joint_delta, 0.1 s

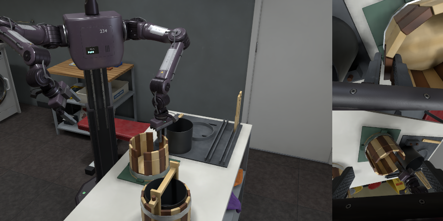R joints 117 41 -127 81 -58 54 73, 537 -187 1216, -18 54 -82, -86 32 40, 110. L joints 90 32 -125 84 -55 4 -14, 507 203 965, 0 0 -100, 40 -92 0, 18. Torso joints 922. Base. Camera 1727 -248 1778, -83 32 -45, 37 93 -1

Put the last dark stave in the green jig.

R501501500502500499500500 L500501500502501497501508 B500500500
